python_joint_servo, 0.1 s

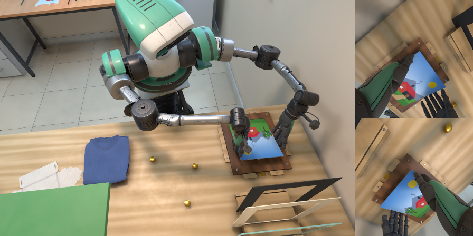R joints 108 -10 -87 58 -81 74 -9, 541 256 101, 14 83 -54, -20 -51 -84, 29, tips 56 104 74, 27 143 97, 4 153 102, -18 145 97, -40 122 87. L joints 76 68 -46 90 100 -95 96, 540 303 104, -12 -85 -51, -23 -48 85, 29, tips 56 -104 74, 27 -144 97, 6 -152 104, -18 -145 98, -40 -122 87. Torso joints 137. Base. Camera 859 -146 922, -55 14 -82, 33 94 -6
right.servo_j([1.892, -0.174, -1.521, 1.012, -1.410, 1.297, -0.157])
right.gripper.move(0.029)
right.move_thumb(0.056, 0.104, 0.074)
right.move_index(0.027, 0.143, 0.097)
right.move_middle(0.004, 0.153, 0.102)
right.move_ring(-0.018, 0.145, 0.097)
right.move_little(-0.040, 0.122, 0.087)
left.servo_j([1.319, 1.181, -0.812, 1.566, 1.742, -1.662, 1.677])
left.gripper.move(0.029)
left.move_thumb(0.056, -0.104, 0.074)
left.move_index(0.027, -0.144, 0.097)
left.move_middle(0.006, -0.152, 0.104)
left.move_ring(-0.018, -0.145, 0.098)
left.move_little(-0.040, -0.122, 0.087)
torso.move(0.137)
base.move(0.000, 0.000, 0.000)

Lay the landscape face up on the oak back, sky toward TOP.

right.servo_j([1.892, -0.169, -1.521, 1.034, -1.415, 1.283, -0.140])
right.gripper.move(0.027)
right.move_thumb(0.056, 0.104, 0.075)
right.move_index(0.027, 0.140, 0.101)
right.move_middle(0.004, 0.152, 0.104)
right.move_ring(-0.018, 0.142, 0.101)
right.move_little(-0.040, 0.123, 0.085)
left.servo_j([1.303, 1.193, -0.809, 1.577, 1.766, -1.655, 1.677])
left.move_thumb(0.056, -0.104, 0.075)
left.move_index(0.026, -0.142, 0.097)
left.move_middle(0.004, -0.154, 0.101)
left.move_ring(-0.018, -0.143, 0.100)
left.move_little(-0.040, -0.123, 0.085)
